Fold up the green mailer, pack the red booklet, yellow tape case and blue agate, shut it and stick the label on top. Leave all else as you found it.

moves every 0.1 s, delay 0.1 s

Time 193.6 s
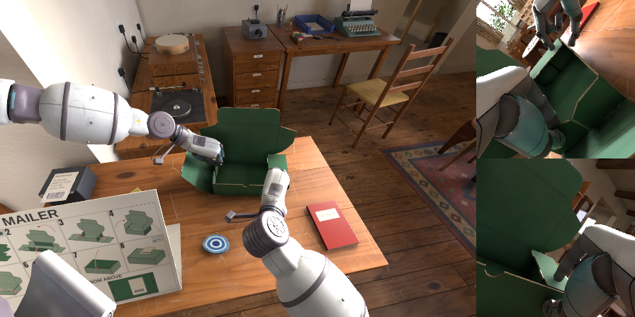C547 R532644353521582553531443576017t521534653i522590655m509554588e587643220 L480647381520594527402517511000t521450652i526433655m509444578e360540328 E529548

R502510503t500493501i500499500m500499504
Rt500491501i500501500m500499504
Rm500500503
Rt500496500
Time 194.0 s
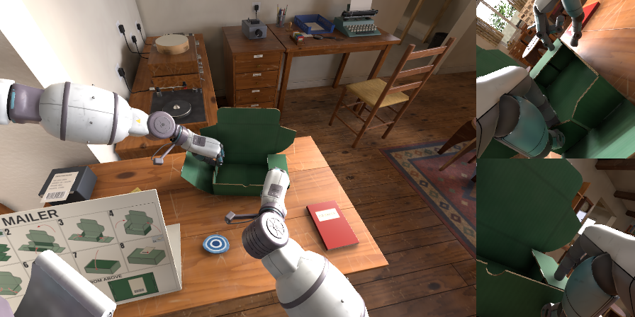C547 R532645353521582553531442576026t521526654i522593655m509554592e587644219 L480647380520594527402517511000t521450652i526433655m509444578e360540328 E529548

hold
R500501502500500500500i500498500 L500501502500500500500
hold
Ri500498500
hold
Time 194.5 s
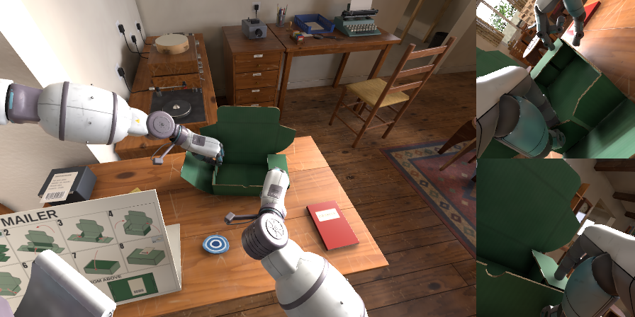C547 R532644353522581554531441575027t521525653i522592655m509554592e587644218 L480646380520594528402517511000t522450652i526434655m509444578e359540327 E529549

R500502500i500498500 L501503499
R500503500 L501504499
R501507501497500501500 L502507496498501501500
R501509501496500501500 L502509495
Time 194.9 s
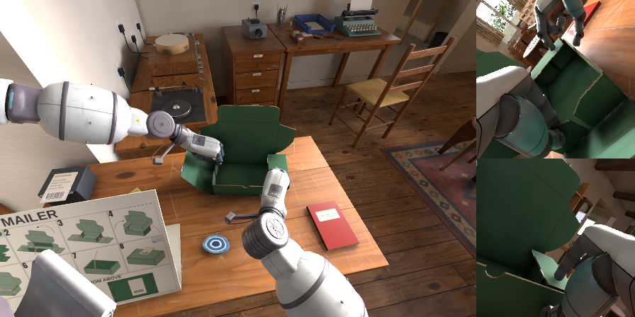C547 R532645353522581554531442575027t521525653i522592655m509554592e587644219 L480647380520594528402517511000t522450652i526434655m509444578e360540327 E529549

hold
hold
R502509502i501495499 Lt511476490i505527487
Ri501494499
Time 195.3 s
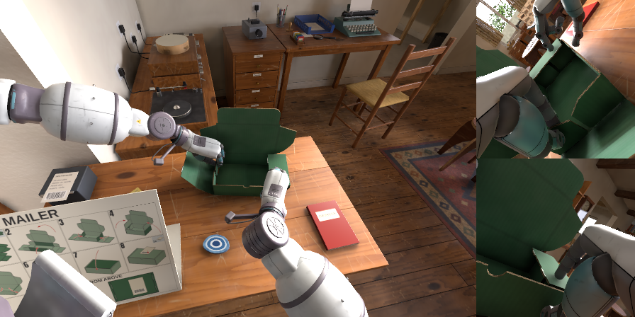C547 R532645353521582553531443576029t521525653i521594655m509554593e587644219 L481647380519594527402517511000t521450652i526434655m509444578e360540328 E529548

Lt510478492i505525489
Ri501492500 Lt505490497i502511496
Lt501500500i501500500
Ri501491500 Lt500501500i500499500
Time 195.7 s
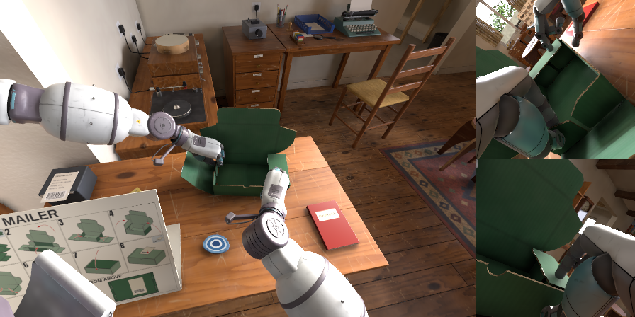C547 R532645353521582553531443576029t521525653i521595655m509554593e587644219 L481648380519594527402517512000t521451653i525433655m509444578e360540328 E529548

hold
Ri501490499 L501502500499500500500t500500499i500500499
Ri501490499 Lt501501499i500499499
Ri501490499 Lt501505500i499494500m500500502
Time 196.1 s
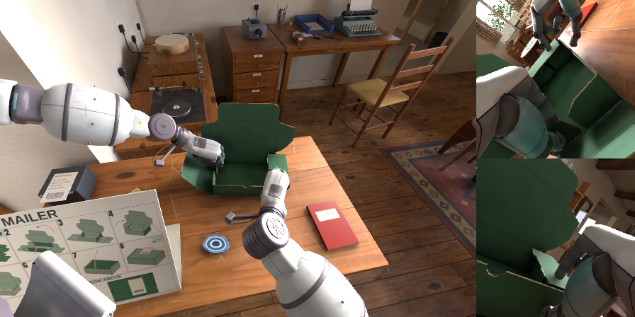C547 R532645352521582553531442576028t521525653i521594655m509554593e587644219 L481649379519595526402517511000t521453652i525431654m509444578e360540328 E529549

Ri501489499 Lt501511501i499489500m500504505
Lt500513501i498488500m500504507
Lt500508500i499492500m500499506
Ri501488499 Lt500503500m500499506
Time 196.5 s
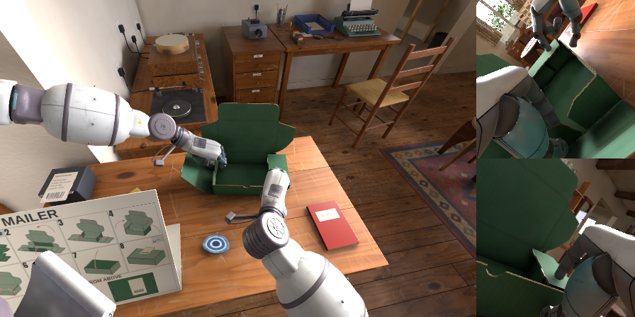C547 R532645353521582553531442576028t521525653i521593655m509554593e587644219 L481649379519595526402517511012t521465653i523419654m509447585e360540328 E529548

Lm500501505
Ri502488499 L500493496503499499500m500501504
Ri502488499 L499481490507498497500m500500503e481500479
Ri502488499 L497466486503498497500m500499502e475500471
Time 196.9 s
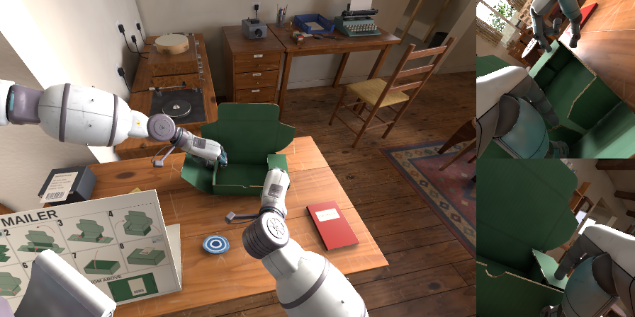C547 R532645352521582554531442576028t521525653i522592655m509554593e587644218 L481645377521593530402518511013t521466653i523418655m509447591e357540325 E529549

L493458485493498498500m500499502
Ri501487498 L483455487485499498500
L470462486481501497500m500499501
L457474487483502495500
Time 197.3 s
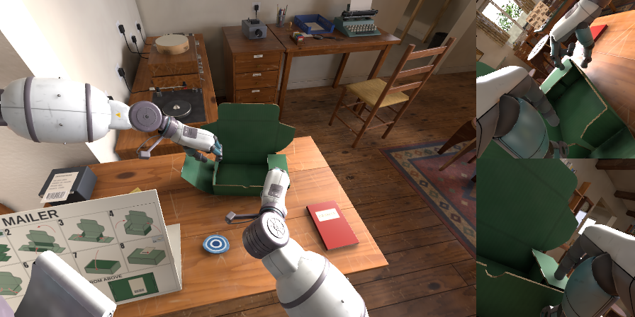C547 R532645353521582554531442576028t521525653i522592655m509554593e587644219 L474629371523596517403522507014t521466653i523418655m509446593e347539312 E529549

Ri502487498 L451486490488501492500
L448496492490501491500e479504460
L448500493491501491500e483506463
L453507496493501491500e487507470
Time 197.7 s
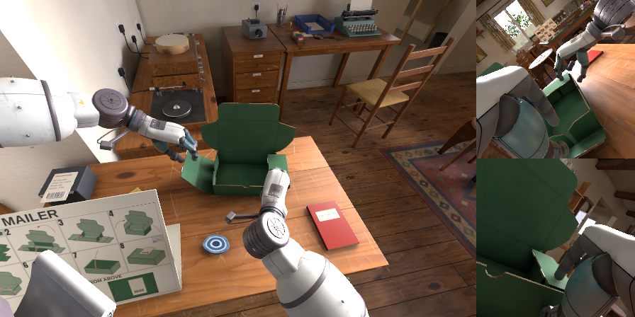C547 R532644353521582554531442576028t521525653i522593655m509554593e587644219 L454625366533594503406533504014t521466653i523418655m509446593e339540296 E529548

Ri502486498 L460514499495500492500
L469522500496500493500
Ri502486498 L477523501498500495500
L484520501499500496500
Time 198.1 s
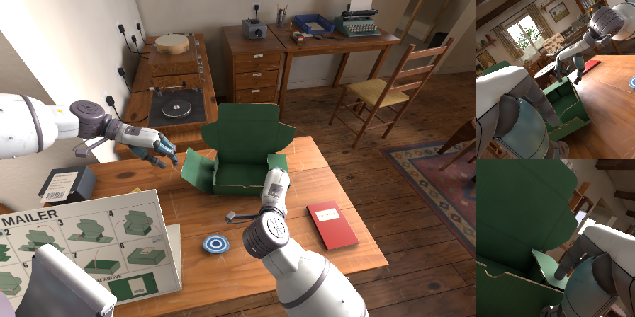C547 R532645353521582554531442576028t521525653i522592655m509554593e587644219 L441631365543590498410543503014t521466653i523418655m509446593e337542291 E529548

Ri502486498 L489516501500500497500e501497505
L494510502
Ri502485498
L500501502
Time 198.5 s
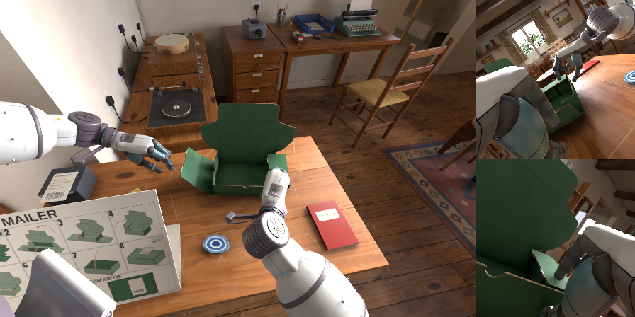C547 R532645353521582554531442576028t521525653i522592655m509554593e587644219 L438635365545589498411546503014t521466653i523418655m509446593e337541293 E529548

hold
hold
L504515502500500499500
L508528502500500498500e511497526
L514533502e514497532
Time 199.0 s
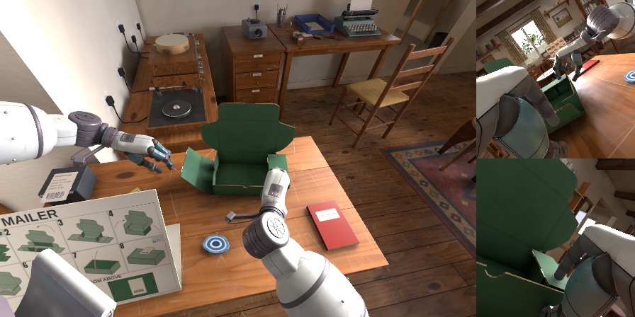C547 R532645353521582554531442576028t521525653i522592655m509554593e587644219 L439639365546589498411546503014t521466653i523418655m509446593e339541297 E529548

Ri502484498 L518527502
L521515500
Ri502485497 L522501500
L520490500500500499500
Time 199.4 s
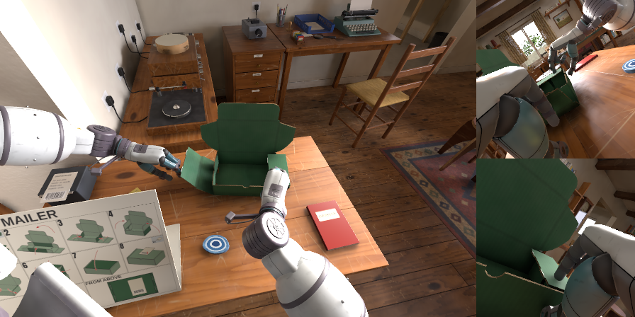C547 R532644353521582554531442575027t521525653i522592655m509554593e587644219 L446647365547588498412547503014t521466653i523418655m509446593e343541305 E529549

Ri502485497 L519483500
L520480501500500498500
L524481500500500497500
L528486500
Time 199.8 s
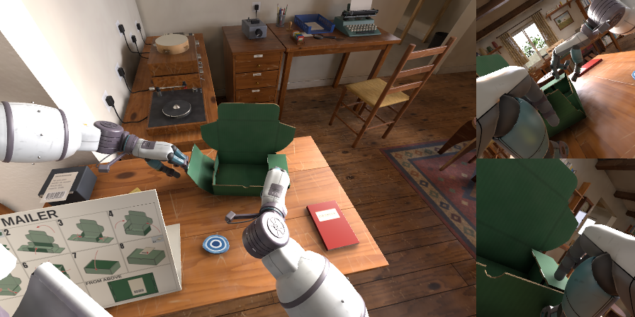C547 R532645353521582554531442575027t521525653i522592654m509554593e587644219 L454640365549587498413549503014t521466653i523418655m509446593e344541306 E529549

Ri502484498 L531491501
L531496500
L530500500
L529503500
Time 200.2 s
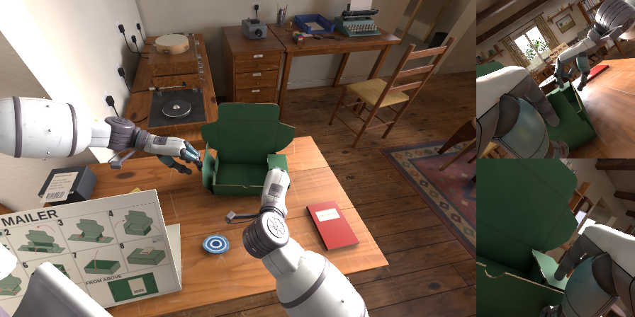C547 R532645353521582554531442575027t521525653i522592655m509554593e587644219 L466637364550587498413550503014t521466653i523418654m509446593e347541311 E529549

L528505500500500501500
L527505500500500504500i499499501
Ri502484497 L526506500500500507500
L523509500500500509500
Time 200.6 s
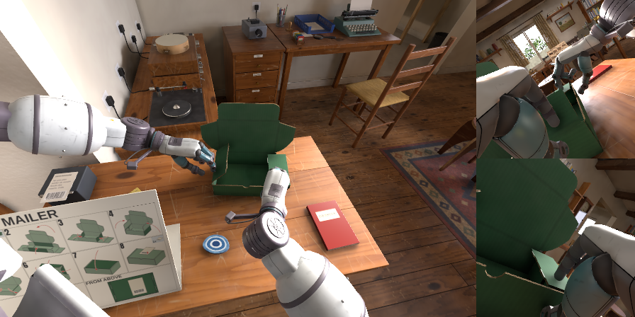C547 R532645353522582554531442575027t521525653i522592655m509554593e587644219 L477638364547588498412547503012t521466653i523422654m509446593e352542318 E529549

L518514501500500511500i499495501e515495520
L511514501500500514500
L506510501501500518500
L503509501501500518500
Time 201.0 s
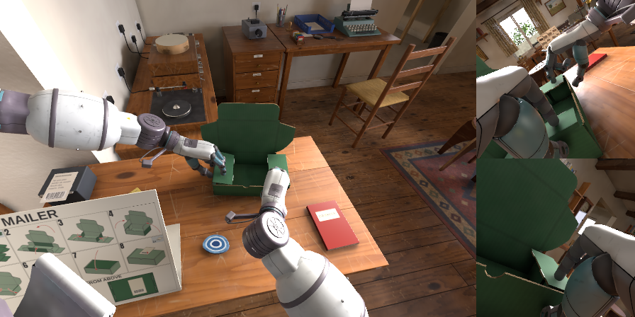C547 R532644353522582554531442575027t521525653i522591655m509554593e587644219 L482643364532595498405532503015t521466653i523417655m509445593e357539325 E529549

L501511502501500514500e514491515
L498515502500500509500
R500510500496501501500 L496520501i500501499
L496520501e502510502
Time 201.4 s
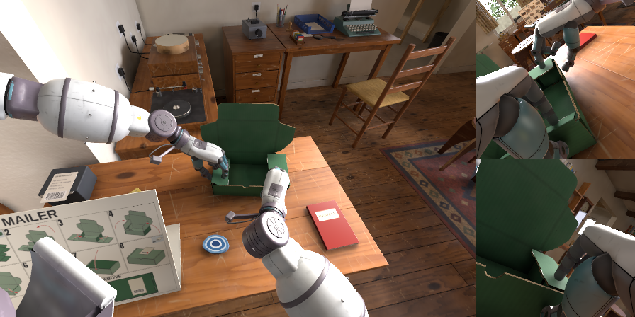C547 R532645353521582554531442576027t521525653i522591655m509554593e587644219 L481647364516599499401516504015t521466653i522416655m509445593e362537330 E529548

L497521501i500502499e502516501
L496524500i500502500e502516501
R501510501 L495523500i500503500m500502506
Ri502483497 L494521500
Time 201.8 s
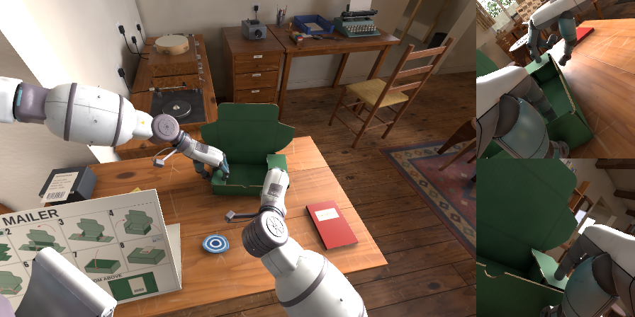C547 R532645354521582553532443576027t521525653i522592655m509554593e586644220 L482650365515599501401515504016t521466653i523415655m509444585e362540331 E529548

Lt500496499i500504499m500502508
Lt500492498i501508498m500502505
L493519500497499499500t501490498i502510498m500502501
L493514500497499500500t501483496i502516496m500502501
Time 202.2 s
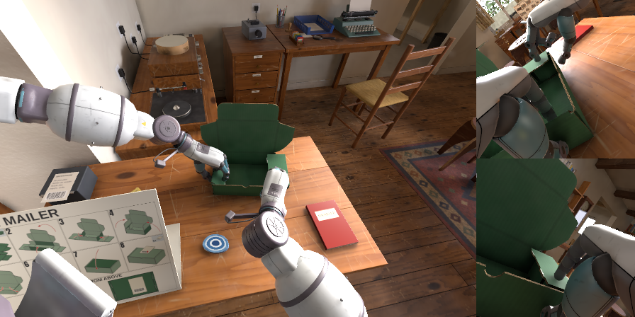C547 R532645353521582553531443576027t521525653i522592655m509554593e586644220 L482651365514599501401514505015t521465653i523417654m509442583e362540332 E529548

L494507499497499503500t503475492i504524492m500502501e498504498
L496501499497499508500t503474492i504524492m500502500e502500502
L498497499497499514500t503474491i504522492e508496508
L501495499498499518500i504521493m500502499e515495514
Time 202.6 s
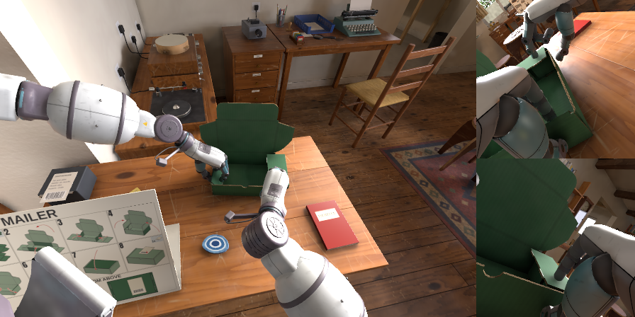C547 R532644353521582553531442576027t521525653i522590654m509554593e586644219 L481650364504600500400504504009t521461653i524423653m509441583e365538333 E529549

L504497500499500520500t503475491i504522492e521497519
Ri502486498 L504500500500500517500m500502498e521499518
L504501501500500513500e518500515
L502501500500500507500e511503508
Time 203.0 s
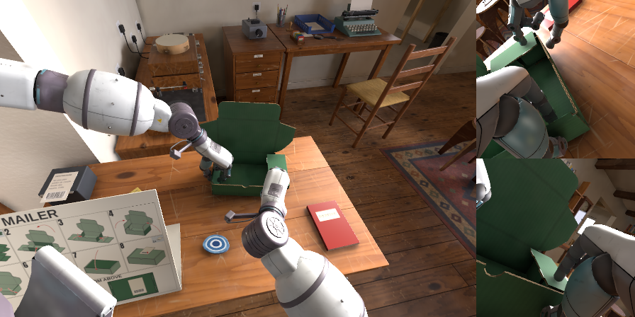C547 R532644353522582553532442575026t521525653i522589654m509554593e586644219 L481649364480598501402480503004t522459652i525427652m509443581e372537339 E529548

Ri501487498 L501501501499500501500t502476492i503517494m500501498
L500500500499500493500e487508489
L498501500499500485500
L496501500499500479500
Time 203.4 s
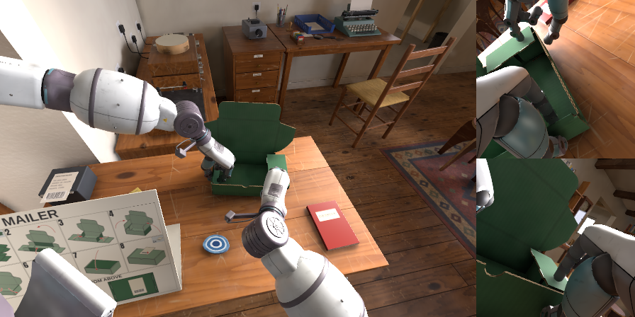C547 R532644353522582553532443575026t521525653i522590654m509554593e586644219 L481649364481598500402481503003t523459652i526427653m509444579e368540336 E529548

Ri501488499 L496501501499501476500
L496501501499500476500
L496503501499500479500i501517493
Ri501488498 L496504502499499482500t502476491
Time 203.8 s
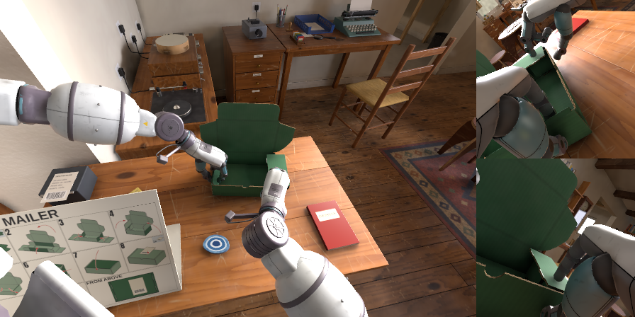C547 R532644353521582553532443576026t521525653i522590655m509554593e587644219 L481649364512599499401512504002t523459652i526428653m509443578e359544327 E529548

Ri501489498 L498503502499500488500t502473491i502519493
Li503518493
L501500502500500497500
Ri501490498
